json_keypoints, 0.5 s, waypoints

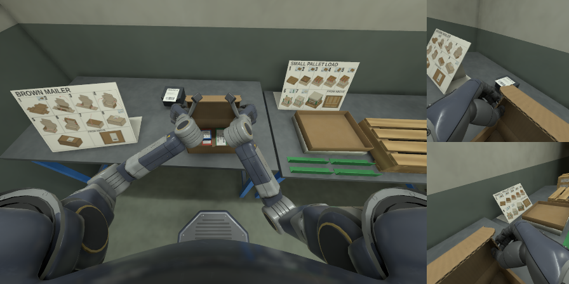R 557 -109 194, 72 29 -63, 45 -89 10, 0, tips 19 44 122, 21 63 126, 4 56 125, -12 54 121, -27 55 109. L 558 109 194, 72 -28 -64, -44 -89 -10, 0, tips 19 -44 122, 21 -63 126, 4 -57 125, -12 -54 121, -28 -55 109. Base. Head 0 57. Camera 100 1 647, 54 0 -84, 0 -100 0
{"right": {"points": [470.6, -143.7, 270.5, 552.1, -100.0, 193.4, 561.1, -117.8, 195.4], "thumb": [18.9, 44.3, 122.2], "index": [20.5, 62.5, 126.3], "middle": [3.7, 56.0, 124.8], "ring": [-12.3, 53.8, 120.7], "little": [-27.1, 54.6, 109.1]}, "left": {"points": [471.8, 142.7, 270.7, 553.4, 99.7, 193.2, 562.4, 117.7, 195.3], "thumb": [19.4, -44.5, 122.1], "index": [20.8, -62.8, 125.9], "middle": [4.4, -56.6, 125.3], "ring": [-11.9, -54.4, 120.7], "little": [-27.7, -54.6, 109.4]}, "base": [0.0, 0.0, 0.000], "head": [-0.001, 1.000]}

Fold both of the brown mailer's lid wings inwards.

{"right": {"points": [443.2, -138.2, 239.7, 531.2, -91.7, 171.9, 540.5, -109.2, 174.9], "thumb": [14.2, 53.6, 118.3], "index": [20.2, 46.7, 121.4], "middle": [3.9, 54.0, 124.3], "ring": [-12.3, 53.6, 120.7], "little": [-27.2, 54.5, 109.1]}, "left": {"points": [443.3, 136.3, 238.6, 531.4, 90.3, 170.6, 540.7, 107.8, 173.7], "thumb": [15.7, -54.9, 117.7], "index": [20.5, -46.5, 120.6], "middle": [4.5, -52.6, 123.9], "ring": [-12.7, -54.7, 120.8], "little": [-27.6, -55.0, 109.4]}, "base": [0.1, -0.1, 0.000]}
